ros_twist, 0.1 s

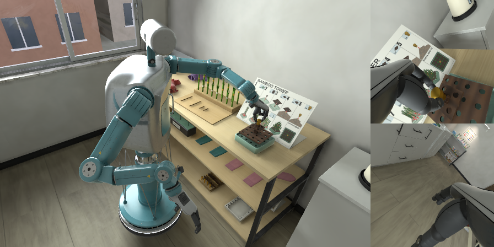R 323 -502 58, -1 -1 -100, 82 -58 0, 96, tips 15 -12 123, 21 106 124, 4 106 125. L 651 107 160, 0 0 -100, -95 -31 -1, 10, tips 15 -29 124, 16 -64 125, 7 -44 66. Base. Camera 372 -1024 879, -10 81 -57, 99 14 2

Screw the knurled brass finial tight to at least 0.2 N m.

right_twist: {linear: {x: 0.000, y: 0.000, z: 0.000}, angular: {x: 0.00, y: 0.00, z: 0.00}}
right_gripper: {position: 0.096}
right_thumb: {thumb_x: 0.000, thumb_y: 0.000, thumb_z: 0.000}
right_index: {index_x: 0.000, index_y: 0.000, index_z: 0.000}
right_middle: {middle_x: 0.000, middle_y: 0.000, middle_z: 0.000}
left_twist: {linear: {x: 0.000, y: 0.000, z: 0.000}, angular: {x: 0.00, y: 0.00, z: 0.00}}
left_gripper: {position: 0.000}
left_thumb: {thumb_x: 0.000, thumb_y: 0.000, thumb_z: 0.000}
left_index: {index_x: 0.000, index_y: 0.000, index_z: 0.000}
left_middle: {middle_x: 0.000, middle_y: 0.000, middle_z: -0.009}
cmd_vel: {linear: {x: 0.000, y: 0.000}, angular: {z: 0.00}}
